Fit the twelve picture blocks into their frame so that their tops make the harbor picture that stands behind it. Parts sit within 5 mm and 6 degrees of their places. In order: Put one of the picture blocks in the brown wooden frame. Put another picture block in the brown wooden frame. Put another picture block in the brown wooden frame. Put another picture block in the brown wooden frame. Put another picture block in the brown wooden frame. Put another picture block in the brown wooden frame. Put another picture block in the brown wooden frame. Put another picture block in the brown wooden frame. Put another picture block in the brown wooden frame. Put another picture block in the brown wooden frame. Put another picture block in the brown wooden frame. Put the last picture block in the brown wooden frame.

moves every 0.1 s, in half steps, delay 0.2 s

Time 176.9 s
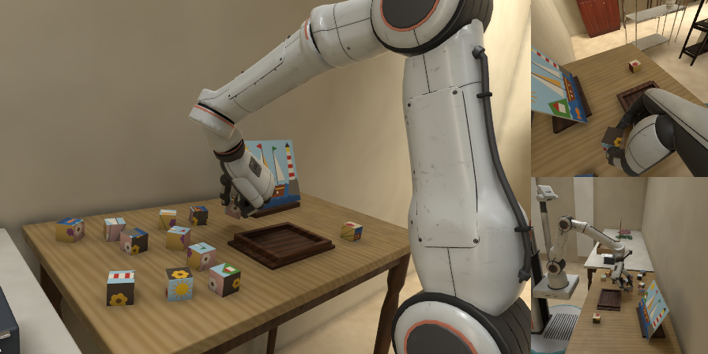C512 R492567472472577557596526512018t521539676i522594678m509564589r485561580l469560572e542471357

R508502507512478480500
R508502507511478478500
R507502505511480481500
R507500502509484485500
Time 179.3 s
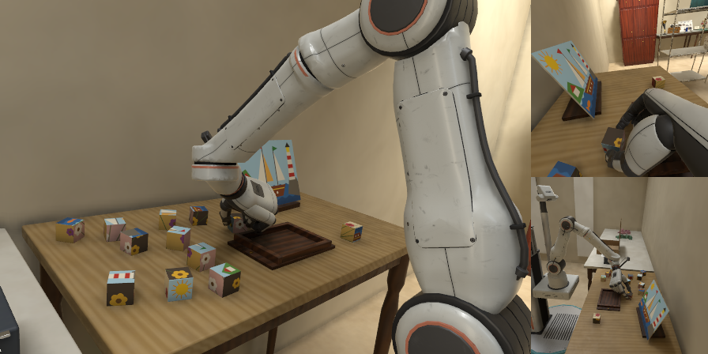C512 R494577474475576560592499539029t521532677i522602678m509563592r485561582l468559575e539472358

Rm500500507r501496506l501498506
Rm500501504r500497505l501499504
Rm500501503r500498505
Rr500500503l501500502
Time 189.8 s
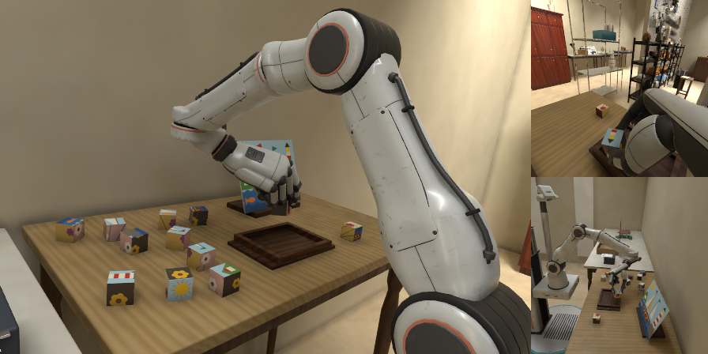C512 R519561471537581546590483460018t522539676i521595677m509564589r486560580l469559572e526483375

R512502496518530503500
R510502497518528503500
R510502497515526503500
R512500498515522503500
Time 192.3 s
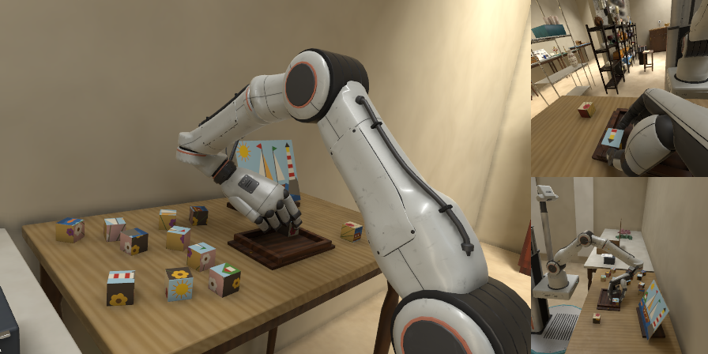C512 R524575473552571548569499427022t521537676i521597678m509564589r486559580l469559572e521494387

Rt500496500i500503500m500499508r500498508l501497507
Rm500500509r500499506l501499504
Rm500499507r500500504l502497505
Rm500498506r500500503l501498504
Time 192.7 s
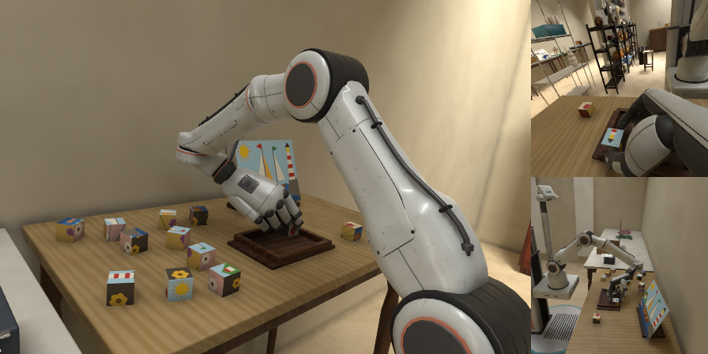C512 R524575473552571548569499427029t521532676i521602678m509563597r486557586l469556578e521494387

Rm500499504r500500503
Rr500500503l500500502
Rr500500503l500501502
R502496499m499501501r500500503
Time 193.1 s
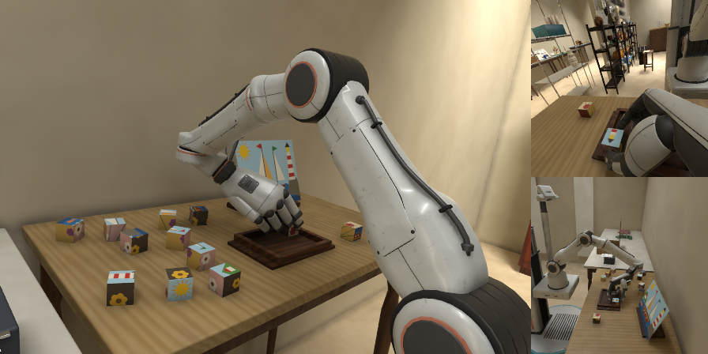C512 R524575473552571548569499427029t521532676i521603678m509561604r486557591l470554582e521494387

R500484497503500503500l500501502
R498470494504498505500t500496500i500503500
R489458480504494505500t500493500i500505500
R480456465503492503500
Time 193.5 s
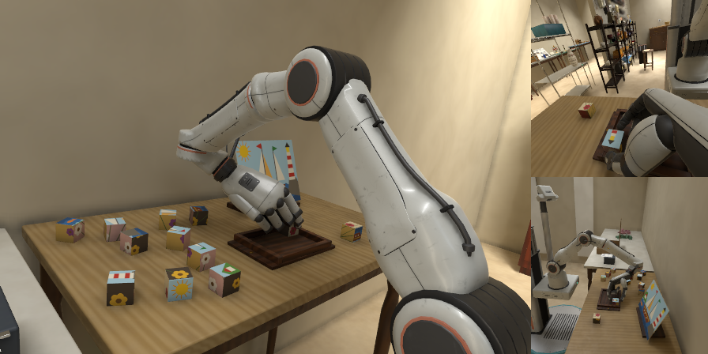C512 R523572473551571549569501427029t521531676i521603678m509562605r486557594l470556584e522493387

R466466445497486503500
R454478430493480501500
R446484417492476499500
R443486413492474499500
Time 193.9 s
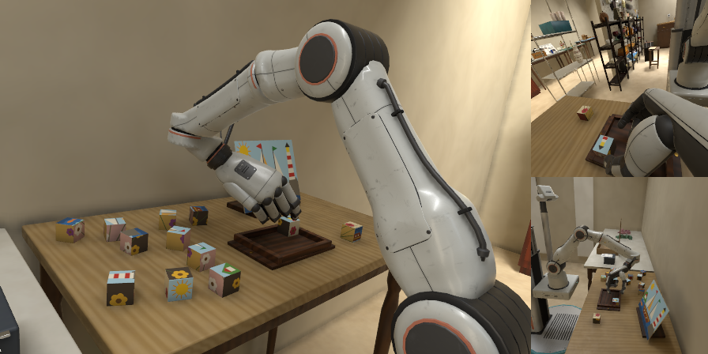C512 R517565465544572553575503434038t521525676i521608678m508562605r486557594l470556585e524486378

R443488413492474499500
R444488414493474501500
R443490413493474501500
R444492414493472501500
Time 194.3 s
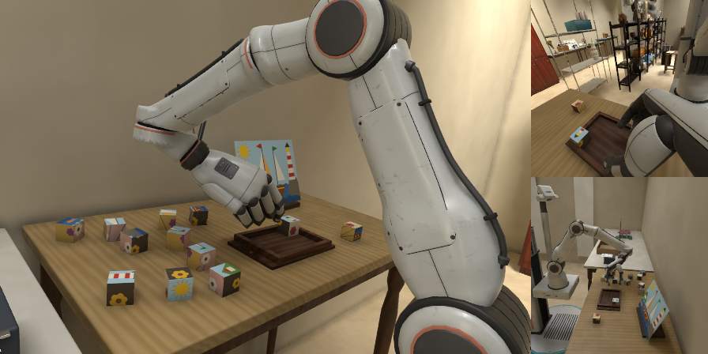C512 R502562444532575558588499453038t521525676i521608678m508562605r486557594l470556585e526478362

R444494414491472502500
R443494413491472502500
R444496414493470501500
R442500415493470501500
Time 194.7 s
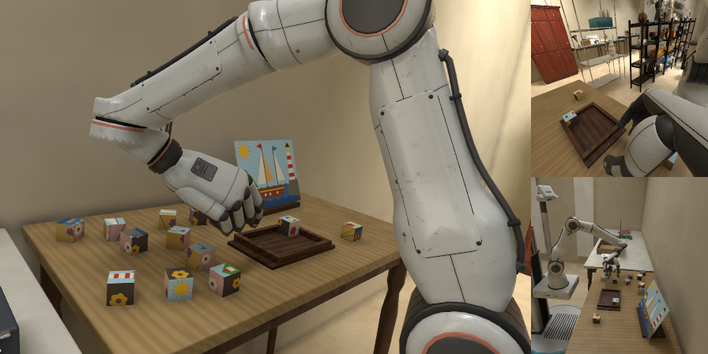C512 R489561426519578560596497473038t521525676i521608678m508562605r486557594l470556585e529474351

R444502417491472502500
R444502417491472502500
R444504414494470502500
R444504417494472502500
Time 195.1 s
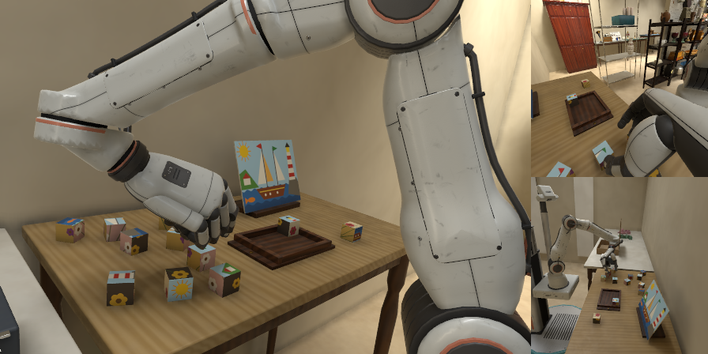C512 R477561409507581559600497492038t521525676i521608678m508562605r486557594l470556585e530473346

R444504417493472503500
R443504420493474503500
R448504426493476503500
R457504440494480502500
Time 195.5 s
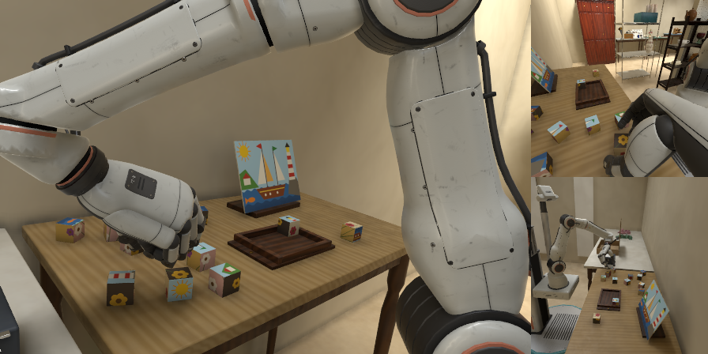C512 R463562391494583556599498514038t521525676i521608678m508562605r486557594l470556585e529472339

R471500457494486502500
R483500475497492503500
R492500491497496503500
hold
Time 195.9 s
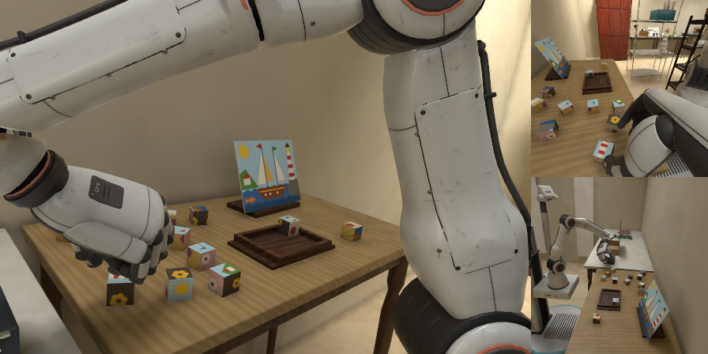C512 R454563379487584552597499526038t521525676i521608678m508562605r486557594l470556585e527473335

hold
hold
hold
hold
R503500503
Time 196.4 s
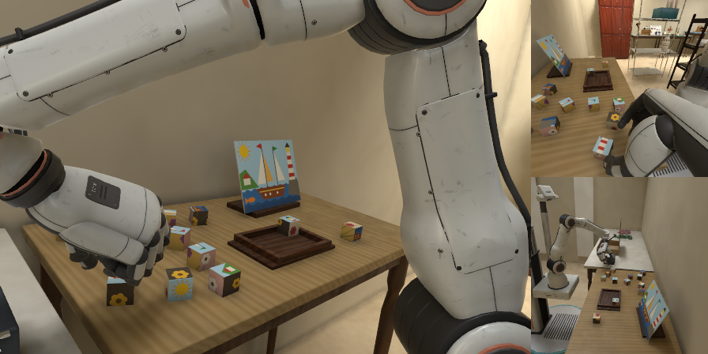C512 R454563378486585551596500527038t521525676i521608678m508562605r486557594l470556585e528473335

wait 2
R503498500
hold
R503502503
R498520514
R496538524t500503500i500498500
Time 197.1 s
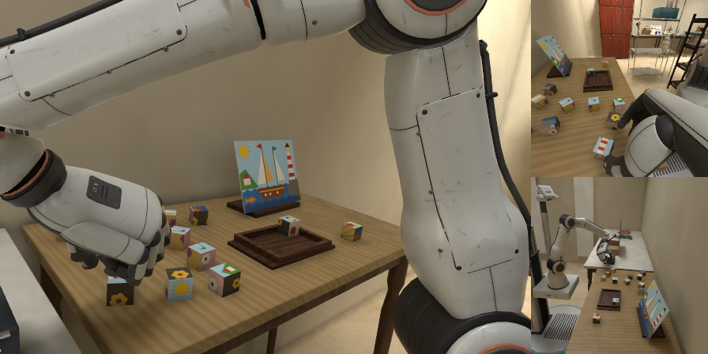C512 R454564378485585551596500527038t521525676i521608678m508562605r486557594l470556585e528473335

R494546528t501505500i501497500r500500499l501500499
R494540528t501510499i501492499m500500496r500501496l501500497
R496532524t500504500i500496500m501500500r499500500l501500500
R497524515t500499500i500501500m500500501r500500501l500500501
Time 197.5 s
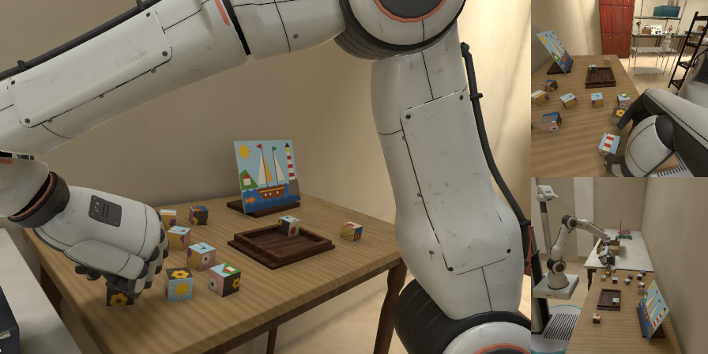C512 R452573384486585551596500527031t522530676i522604678m508562604r486557592l470556583e523475337

R501512507t500506500i500494500m500500501r499500500l499500500
Rt500500501i500499501m500500501r500500501l500500501
Rt500503500i500496500r500500501l501500500
Rt501510498i501489498m500500496r500501496l501501497
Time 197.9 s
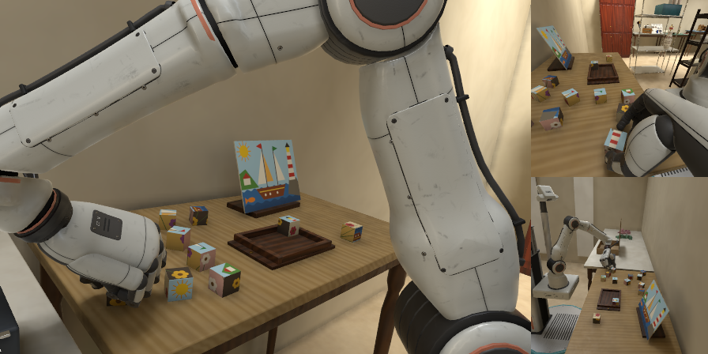C512 R452576386486585551596500527025t522535676i522600678m509562604r486557593l469556584e521476337

Rt500504500i499495500m500500501r500500501l501500500
Ri499498501r500500502l500499501
Rt500504499i500495499m500500501r500500501l500499501
Rt501513497i502487496m500500496r500500496l500500497
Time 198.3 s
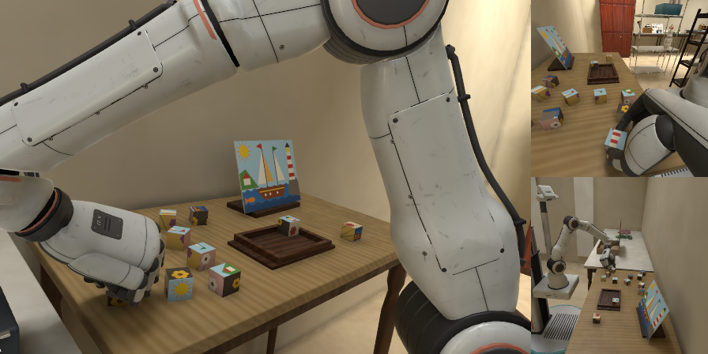C512 R452576386486585551596500527020t522537676i522596678m509561605r486557594l470556584e521476337

Rt501520495i503481494l501501496
R501496502m500500495r500500496l501501496
R503480503t501521495i502481495m500500495r500500496l501501496
R507462505500502500500m500500496r500501496
